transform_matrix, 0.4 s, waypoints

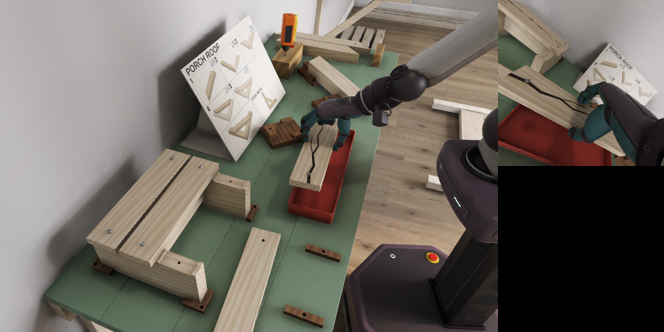R 464 -42 156, 18 -6 -98, 94 -30 18, 59, tips 15 9 125, 24 82 126, 7 85 126, -10 43 56, -22 42 51. Base. Camera 608 679 721, 3 -74 -67, -100 -5 0
matrix: 0.306 0.936 0.175 0.464 0.952 -0.300 -0.057 -0.042 -0.001 0.184 -0.983 0.156; gripper: 0.059; thumb: 0.015 0.009 0.125; index: 0.024 0.082 0.126; middle: 0.007 0.085 0.126; ring: -0.010 0.043 0.056; little: -0.022 0.042 0.051
base: 0.000 0.000 0.000

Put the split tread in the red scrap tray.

matrix: 0.297 0.941 0.159 0.432 0.955 -0.293 -0.051 -0.099 -0.001 0.167 -0.986 0.085; gripper: 0.045; thumb: 0.018 0.036 0.121; index: 0.023 0.069 0.124; middle: 0.006 0.071 0.123; ring: -0.010 0.044 0.055; little: -0.021 0.041 0.052
